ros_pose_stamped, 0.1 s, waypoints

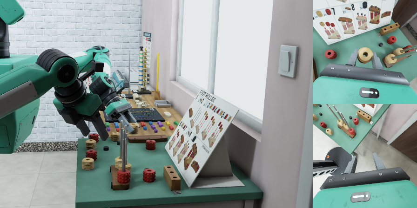R 408 -391 254, 33 46 -82, 81 -59 0, 51. L 509 117 129, 63 -32 -70, -46 -89 -1, 42. Camera 499 -1319 523, 6 98 -20, 100 -6 3
right_pose: {position: {x: 0.4083, y: -0.3906, z: 0.2544}, orientation: {x: -0.850, y: -0.434, z: -0.265, w: 0.136}}
right_gripper: {position: 0.0507}
left_pose: {position: {x: 0.5089, y: 0.1166, z: 0.1294}, orientation: {x: 0.896, y: -0.221, z: 0.376, w: 0.089}}
left_gripper: {position: 0.0415}

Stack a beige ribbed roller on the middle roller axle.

right_pose: {position: {x: 0.4085, y: -0.3910, z: 0.2549}, orientation: {x: -0.849, y: -0.433, z: -0.267, w: 0.139}}
right_gripper: {position: 0.0517}
left_pose: {position: {x: 0.5010, y: 0.0647, z: 0.1753}, orientation: {x: 0.911, y: -0.144, z: 0.382, w: 0.055}}
left_gripper: {position: 0.0319}
